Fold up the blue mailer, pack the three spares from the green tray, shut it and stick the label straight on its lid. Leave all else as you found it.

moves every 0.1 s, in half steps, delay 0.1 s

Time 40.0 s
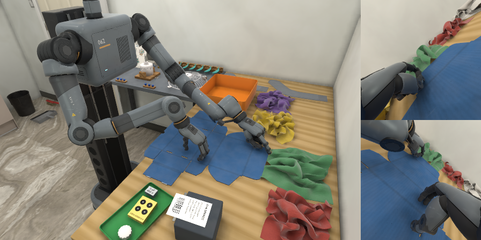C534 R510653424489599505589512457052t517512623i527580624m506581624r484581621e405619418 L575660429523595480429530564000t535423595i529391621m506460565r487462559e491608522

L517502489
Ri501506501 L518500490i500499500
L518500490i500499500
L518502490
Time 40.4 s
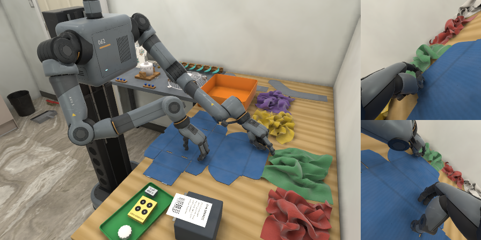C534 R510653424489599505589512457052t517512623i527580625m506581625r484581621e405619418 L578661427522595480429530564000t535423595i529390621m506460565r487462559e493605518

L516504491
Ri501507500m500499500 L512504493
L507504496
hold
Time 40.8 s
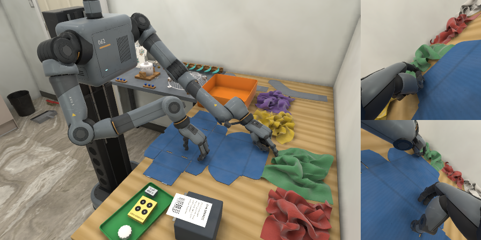C534 R510653424489599505589512457052t517512623i527580625m506581625r484581621e405619418 L580661425522596480429530564000t535423595i530390621m506460565r487462559e494602514

hold
Ri501508500 L503502501
R498512501 L501498502
R500500500 L494480506
R502488499t500497500i501511500m500502500r500503500 L487464509500504500500
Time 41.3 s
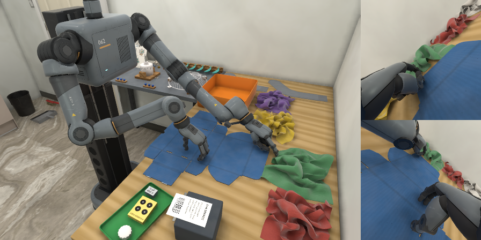C534 R510653424489599505589512457052t517512623i527581624m506581624r484581621e405619418 L580660425522595480429530564000t535423595i530390621m506460565r487462559e495602514

R507478496t500492500i501515499m500509500r499508500 L482466517501512502500
R511472496500498500500t500487500i501510500m500514500r499513500 L480478522502520504500
R520478491499498498500t500483500i501509500m500517500r499515500 L480490527502528504500
R531484485499498498500t500482499i501507501m500518500r499514500 L481498531503534505500
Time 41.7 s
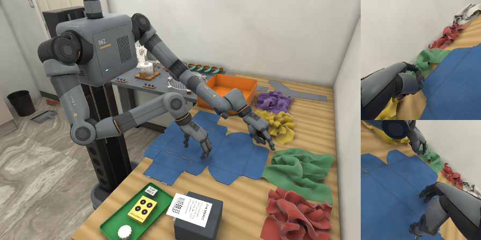C534 R512648423488599505590513458074t517503623i528597624m506591625r483591621e408619417 L576654429519596479436529571000t535423595i530390621m506460565r487462559e496605525

R540488481498498496500i501506500m500513500r499513500 L481502531503536505500
R543492479498496496500t500493499i501506499 L481502531503536505500e539464554
R545494478500496496500 L481502531503536505500e538460548
R547494477500496496500 L481500533504536507500
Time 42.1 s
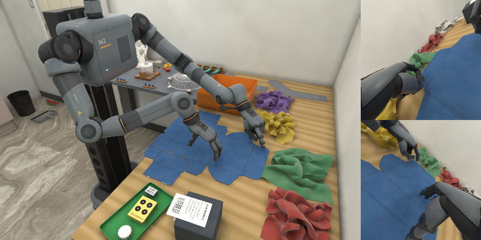C534 R521646419490599504591511460096t517488622i529605624m506607625r482606621e414616415 L572654436511597477456525586000t535423595i530390621m506460565r487462559e502601537

R547496477497496495500 L481500531504536507500
R548496479497496495500 L481500531503536505500
R546498480 L481500531503534505500
R546498480498498496500 L482498530503534505500
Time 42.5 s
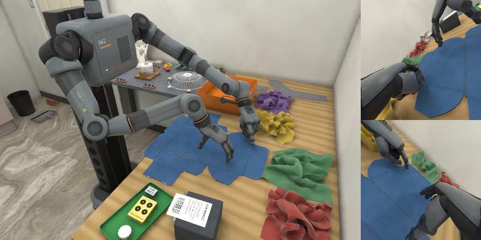C534 R531645414492600503592508462096t517487622i529606623m506607625r482607621e422613414 L567655443502598478480522595000t535423595i530390621m506460565r487462559e508594544

R541504482500498496500 L482500530503536505500
R535510485 L482500530503536505500
R534512486499498498500 L482500530503534505500
R533512489 L482500530505534504500
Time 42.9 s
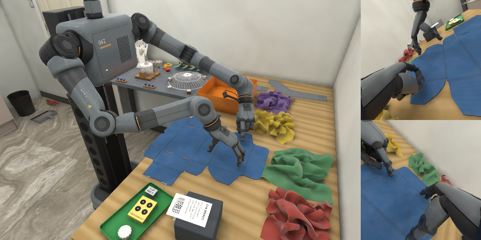C534 R540646410494600503593506463096t517487622i529606623m506607625r482607621e429609414 L563655450494598481505519598000t535423595i530390621m506460565r487462559e509591545

R531516490499500498500 L480502529505536504500
R529518491 L480500529503536505500
R530518493e527478495 L481500531504534507500
R530520493e528472489 L481500531504534507500
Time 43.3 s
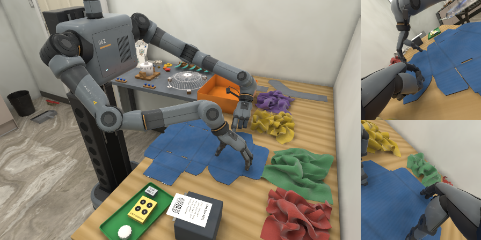C534 R547650408494600502593506464096t517487622i529606623m506607625r482607621e435605415 L558656457487598486530518594000t535423595i530390621m506460565r487462559e511590542

R530518488e529474498 L480502529505534504500
R526516490e528480510 L480502527505532504500
R516510496e516488509 L489500517504520503500
hold
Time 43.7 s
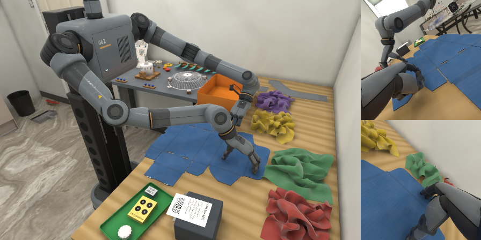C534 R553653406495600502593505464096t517487622i529606623m506605625r482607621e442599415 L554656464482598492551516585000t535423595i530390621m506460565r487462559e512587538

Rm500503500 L500502500
hold
Rm500504500 L502502499
hold
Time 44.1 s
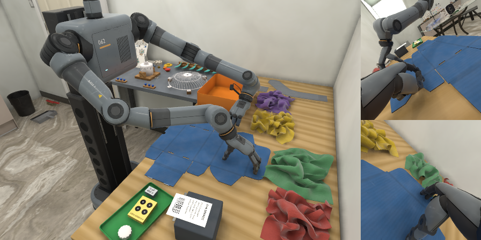C534 R553653406496600501593504464096t517487622i529606623m506605625r482607621e442599415 L554656464482598493552516584000t535423595i530390621m506460565r487462559e512587537

Rm500504500
hold
Rm500504499
hold
hold
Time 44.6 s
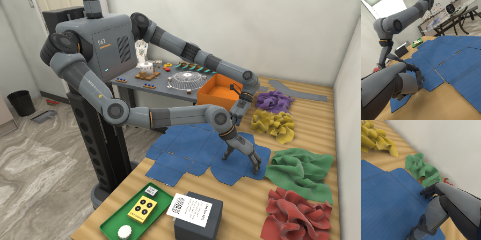C534 R553653406496600501593504464096t517487622i529606623m506607624r482607621e442599415 L554656464482598493552516584000t535423595i530390621m506460565r487462559e512587537

Rm500502500
hold
Rm500502501
hold
hold
Rm500502500
hold
Rm500501500
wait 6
Rm500501500
hold
hold
hold
hold
L506506499
Rm500501500 L510512497
Rm500499500 L510514497
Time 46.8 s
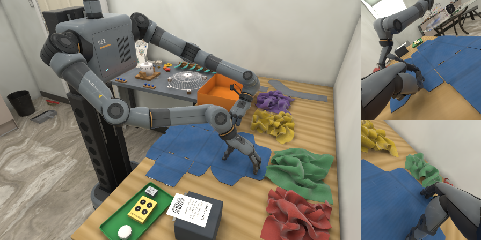C534 R553653406496600501593504464096t517487622i529606623m506608625r482607621e442599415 L554656464482598493552516584000t535423595i530390621m506460565r487462559e512587536

Rm500499500 L510514497
L508514498
L504514500
L502514499
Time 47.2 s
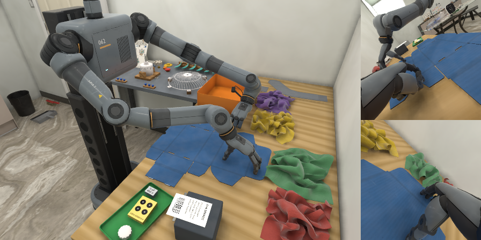C534 R553653406496600501593504464096t517487622i529606623m506607624r482607621e442599415 L556660463482598493552516584000t535423595i530390621m506460565r487462559e512586531

Rm500500501 L502514499500500500500
L500516500
Rm500499501 L499518498
hold
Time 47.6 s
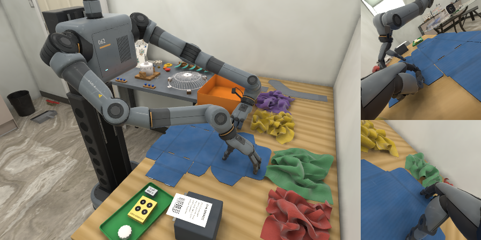C534 R553653406496600501593504464096t517487622i529606623m506608624r482607621e442599415 L556661463481598492552517584000t535423595i530388620m506460565r487462559e512585528

Li500503502
Li500504502
Rm500498500
hold
L499520498i500505502
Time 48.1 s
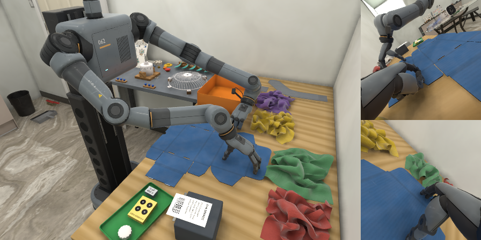C534 R553653406496600501593504463096t517487622i529606623m506608624r482607621e442599415 L556661463480598491551518584000t535423595i530388620m506460565r487462559e512585527

Rm500498501
L499522498i499506502
Rm500497501
Rm500497501 Li499507502
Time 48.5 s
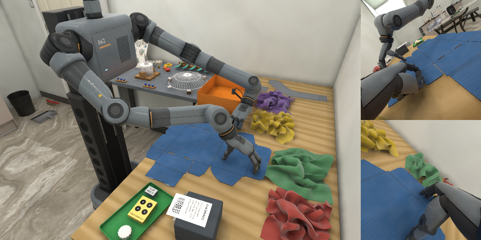C534 R553653406496600501593504463096t517487622i529606623m506608624r482607621e442599415 L556661463480597490551519584000t535423595i530388620m506460565r487462559e512585526

L501524497i499507503
hold
Rm500496501
Li499509503
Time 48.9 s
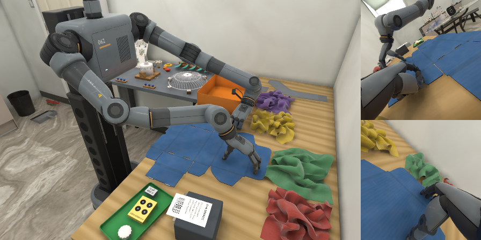C534 R553653406496600501593504463096t517487622i529606623m506608624r482607621e442599415 L556662463480597490551520583000t535423595i530387619m506460565r487462559e512584524

L499524498
Li499510504
Rm500496501
hold
Rm500495501 Li499510504
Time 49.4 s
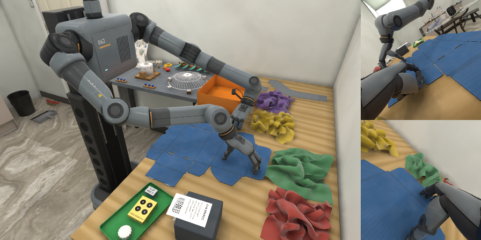C534 R553653406496600501593504463096t517487622i529606623m506608624r482607621e442599415 L556661463479597489551520583000t535423595i530389620m506460565r487462559e512584524

hold
hold
Li499510503
hold
hold
Li499511503
Li499511504
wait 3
Rm500495502
hold
Li499512504
R500508500
R505508497
R511508494m500496500
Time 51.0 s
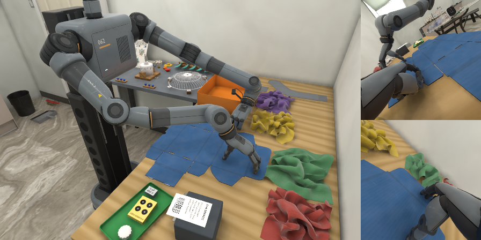C534 R553653406496600501593504463096t517487622i529606623m506607625r482607621e442599415 L556661463479597489551520583000t535423595i530389620m506460565r487462559e512584524

R513508491
R515508490m500500499
R515508490m500504500
R515508490m500505500
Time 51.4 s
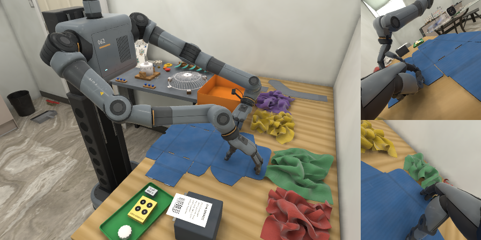C534 R556653405496600501593504464096t517487622i529606623m506601625r482607621e445597416 L556661463479597489551520583000t535423595i530390620m506460565r487462559e512584524

R515508490m500507500
R518508490m500506499 Li499512504
R518508490m500506499
R515508490m500505499
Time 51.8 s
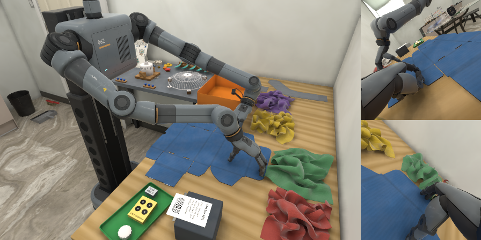C534 R559653403496600502593505464096t517487622i529606623m506605625r482607621e449593418 L556661463479597489551520583000t535423595i530390621m506460565r487462559e512584525

R516506491
R516506491
R518508490
R518506490m500498500r500502499 Li499513503
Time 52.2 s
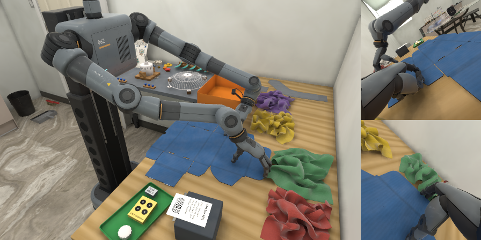C534 R561653401495600502593505464096t517487622i529606623m506609624r482605622e453589421 L556661463479597489551520583000t535423595i530390621m506460565r487462559e512584525

R511506492
Rr499507498
Rr499508498 L503526501
Rr499509498 Li499514504
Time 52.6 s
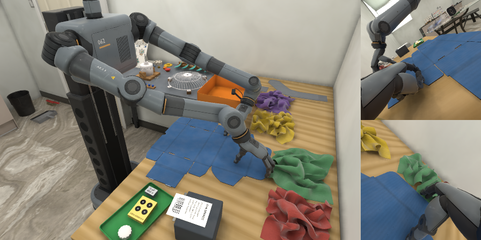C534 R564653401495600501593505464096t517487622i529606623m506608624r483602622e457584425 L556661463479597489551520583000t535423595i530390620m506460565r487462559e512584524

Rr499510497 Li499513504
Rr499510497
Rr499510497 Li499513505
Rr499510497 Li498515505
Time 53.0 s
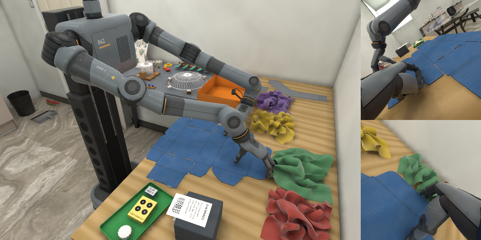C534 R564653401495600501593505464096t517487622i529606623m506608624r482605622e457584425 L556661463479597489551520583000t535423595i530390620m506460565r487462559e512584524

Li498514505
hold
hold
Rr500496501
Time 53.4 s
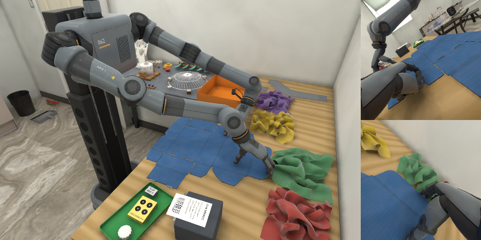C534 R563653400495600501593505464096t517487622i529606623m506608624r481614619e457584425 L556661463479597489551520583000t535423595i530390621m506460565r487462559e512584524

Rr501494502
Rr501494502
hold
hold
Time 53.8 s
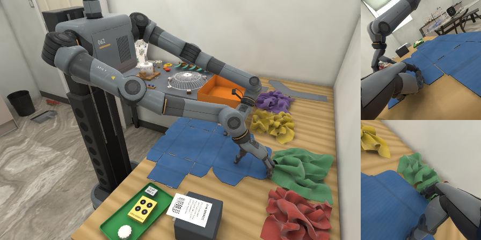C534 R563653400495600502593505464096t517487622i529606623m506608624r482609620e457584425 L556661463479597489551520583000t535423595i530390621m506460565r487462559e512584524

Rr500499500
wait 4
Li499514504
hold
hold
hold
Li499514503
hold
hold
hold
Li498516504
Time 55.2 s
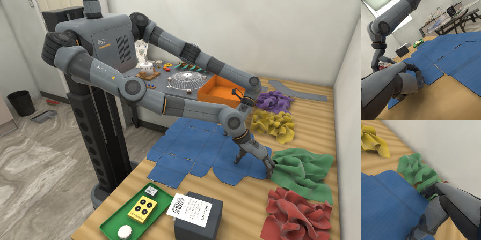C534 R563653400495600502593505464096t517487622i529606623m506608624r482607621e457584425 L556661463479597489552521583000t535423595i530390620m506460565r487462559e512584524

hold
hold
Li498516505
R504504498
hold
Li498515505
hold
hold
Li499514504
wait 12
Li499513503
hold
hold
hold
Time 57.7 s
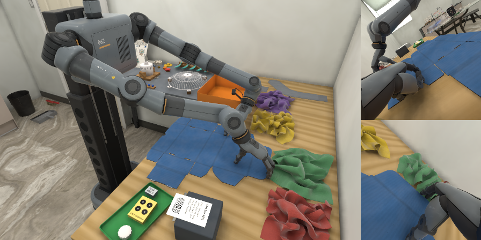C534 R563653400495600502593505464096t517487622i529606623m506608624r482607621e458584425 L556661463479597489552520583000t535423595i530390620m506460565r487462559e512584524

Li499514504
Li498515505
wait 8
L502526504
L499526507i499514504
L495526512511498494500
L493526515
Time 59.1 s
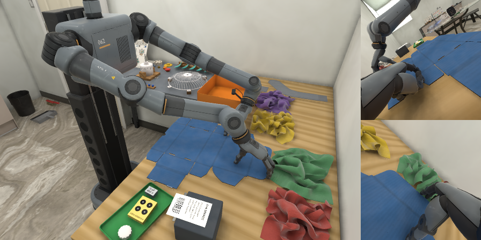C534 R563653400495600502593505464096t517487622i529606623m506608624r482607621e458584425 L556661463479597489551520583000t535423595i530390621m506460565r487462559e512585526

L492526518511498496500
L492526518
Ri500499500 L488526520511500494500
L488526520i498516505
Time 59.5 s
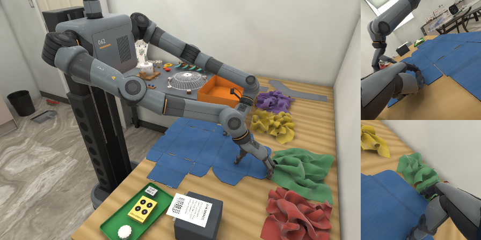C534 R564653400495600502593505464096t517487622i529606623m506608624r482607621e457584425 L555661464479597489549520585000t535423595i530388620m506460565r487462559e512588533

L488526520511502494500i498517505
Ri500501500 L490526519511502496500
L490526519511502496500i498519505
hold
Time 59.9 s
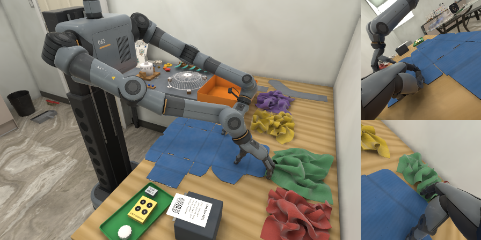C534 R563653400495600502593505463096t517487622i529606623m506608624r482607621e457584425 L553661466480597490548519586000t535423595i530387619m506460565r487462559e511589538

Li498520506
L496528514
Li498521506
Li498522506
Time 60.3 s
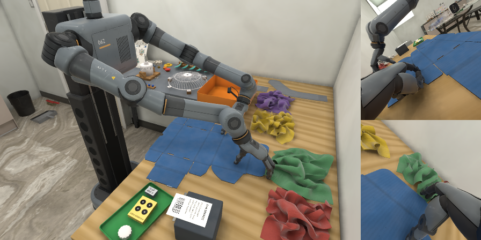C534 R564653400495600502593505464096t517487622i529606623m506608624r482607621e457584425 L553661467480597490547519586000t535423595i530387619m506460565r487462559e511590540

L495526512i498523506
Li498524506
hold
Li498524506
Li497525506
hold
hold
Li497526507
hold
Li497527507
hold
Li497525506
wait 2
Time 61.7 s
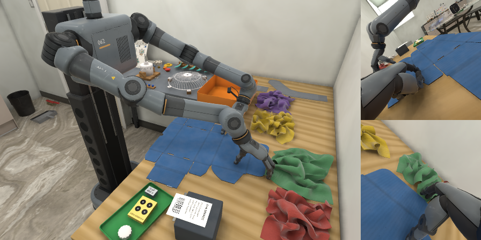C534 R563653400495600502593505464096t517487622i529606623m506608624r482607621e458584425 L553661466480597489547519586000t535423595i530389620m506460565r487462559e511590540

hold
hold
hold
Li497525505
hold
hold
Li497526505
Li497527505
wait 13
R494482506
R480462509500498500500
R455468513500496500500 Li497527505
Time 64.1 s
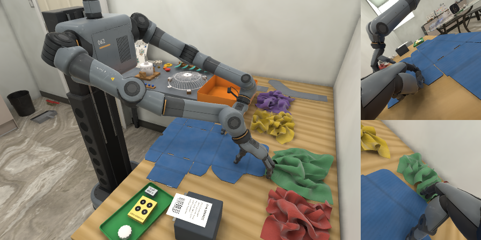C534 R563652401495600502593505464096t517487622i529606623m506608624r482607621e455586422 L553661466480597489547519586000t535423595i530389620m506460565r487462559e511590540

R431486519500494500500
R418498524501492502500
R419502526501490502500 Li497527505
R430518527501492502500e429540479
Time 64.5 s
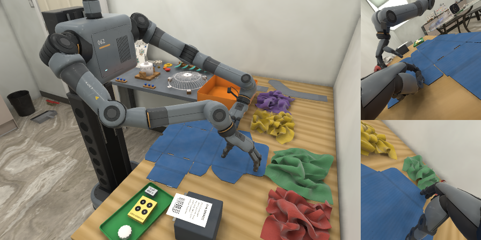C534 R549647404496600501594505467096t517487622i529606623m506608624r482607621e438601412 L553661466480597489547519586000t535423595i530390620m506460565r487462559e511590540

R448530522
R472526515
hold
hold
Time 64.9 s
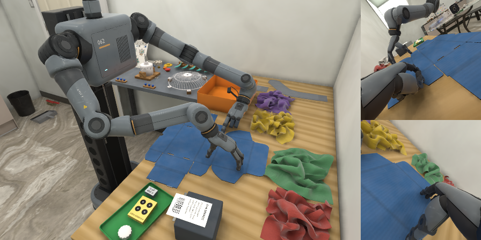C534 R537651408496600502595505471096t517487622i529606623m506608624r482607621e426608410 L552661466480597489547519586000t535423595i530390620m506460565r487462559e511590540

hold
hold
hold
R504504500
hold
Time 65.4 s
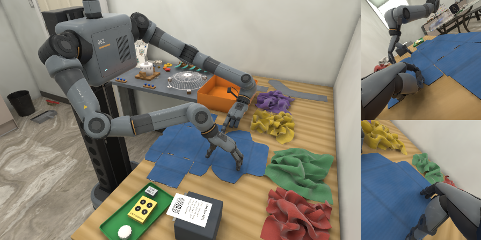C534 R537651409495600502595505471096t517487622i529606623m506608624r482607621e426608410 L553661466480597489548519586000t535423595i530390620m506460565r487462559e511590540

R505504502
hold
Li497527506
hold
